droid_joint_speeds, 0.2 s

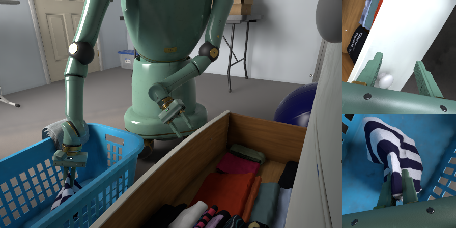R joints 44 29 -55 27 39 -18 28, 458 -466 162, 25 -21 -95, -5 -98 20, 11. L joints 36 -9 -83 55 -8 -107 89, 416 0 307, 68 39 -63, -31 -62 -72, 55. Torso joints 17. Camera 1236 -246 741, -90 21 -39, 23 97 -1

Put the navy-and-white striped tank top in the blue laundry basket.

[0.09, -0.09, -0.10, -0.26, 0.35, 0.13, -0.37, 0.95, 0.00, 0.00, 0.00, 0.00, 0.00, 0.00, 0.00, 0.50, 0.000]
